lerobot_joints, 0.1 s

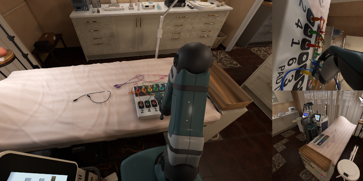R joints 17 33 144 -56 -63, 494 -156 102, 37 -67 -64, 88 48 1, 0, tips 19 37 106, 19 57 108, 7 45 63. Torso joints 620. Base. Head -12 49. Camera 16 156 798, 64 -14 -75, -21 -98 0
{"j1.pos": 16.8, "j2.pos": 32.5, "j3.pos": 143.8, "j4.pos": -55.9, "j5.pos": -63.1, "grip.pos": 0, "thumb_x.pos": 18.6, "thumb_y.pos": 36.7, "thumb_z.pos": 106.0, "index_x.pos": 18.7, "index_y.pos": 56.7, "index_z.pos": 108.0, "middle_x.pos": 6.5, "middle_y.pos": 44.6, "middle_z.pos": 63.3, "t1.pos": 620.0, "forward.pos": 0.0, "left.pos": 0.0, "turn_left.pos": 0.0, "pan.pos": -12.3, "tilt.pos": 48.9}

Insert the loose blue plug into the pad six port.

{"j1.pos": 16.9, "j2.pos": 33.2, "j3.pos": 143.4, "j4.pos": -55.8, "j5.pos": -63.1, "grip.pos": 0, "thumb_x.pos": 21.1, "thumb_y.pos": 57.8, "thumb_z.pos": 91.4, "index_x.pos": 23.6, "index_y.pos": 35.8, "index_z.pos": 91.7, "middle_x.pos": 6.5, "middle_y.pos": 44.6, "middle_z.pos": 63.7, "t1.pos": 619.9, "forward.pos": 0.0, "left.pos": 0.0, "turn_left.pos": 0.0, "pan.pos": -12.3, "tilt.pos": 48.9}
